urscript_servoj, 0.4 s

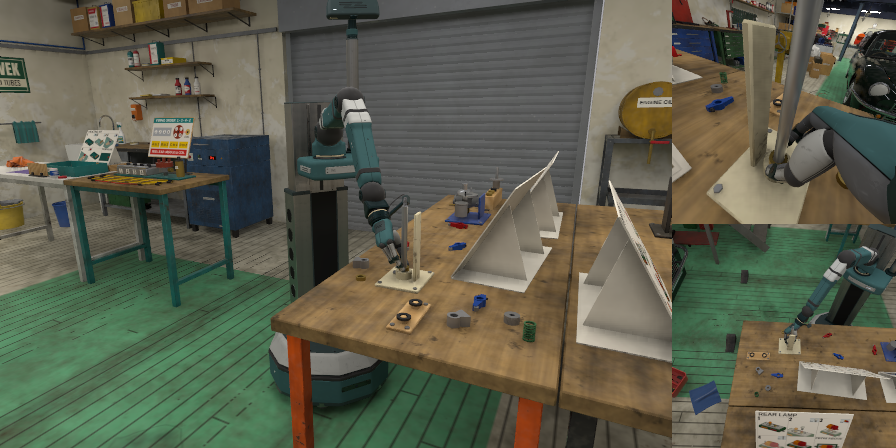R joints 11 65 80 -12 46, 775 -105 45, 38 37 -85, 69 -72 0, 15, tips 16 26 125, 15 67 126, 7 45 63. Torso joints 686. Base. Camera 1736 -743 471, -88 40 -26, 42 91 -2
servoj([0.1944, 1.1284, 1.3954, -0.2101, 0.8011])
rq_move(215)
set_thumb([0.016, 0.026, 0.125])
set_index([0.015, 0.067, 0.126])
set_middle([0.007, 0.045, 0.063])
set_torso([0.686])
set_base([0.000, 0.000, 0.0000])

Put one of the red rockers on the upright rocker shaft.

servoj([0.2172, 1.0504, 1.4864, -0.2229, 0.8035])
rq_move(189)
set_thumb([0.015, 0.019, 0.125])
set_index([0.015, 0.074, 0.126])
set_middle([0.006, 0.044, 0.073])
